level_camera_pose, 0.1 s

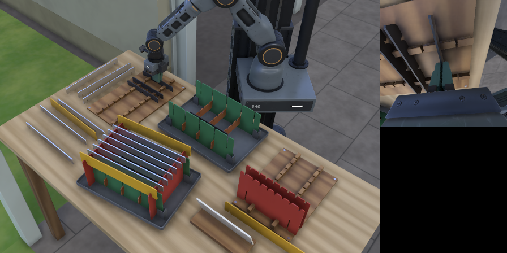R -136 1113 1392, 0 100 0, 65 0 76, 3. Base. Camera 1952, 0 71 70, 100 0 0
R466778598500600500565500576003 B500500500

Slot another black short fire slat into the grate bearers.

R466775598500600500565500576000
